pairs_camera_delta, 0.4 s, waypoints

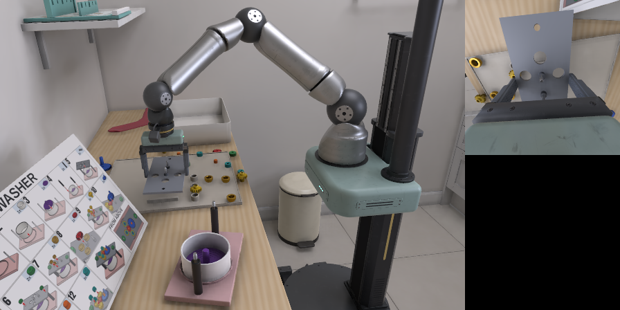R -190 49 1031, 2 91 42, -100 5 -5, 104. Base. Camera 1372, -3 -91 -42

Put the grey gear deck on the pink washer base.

position x=+58 y=+15 z=-130 rotation rx=+0.2 ry=+5.0 rz=+1.8 grip=-10 | base forward=+0 left=+0 turn_left=+0.0
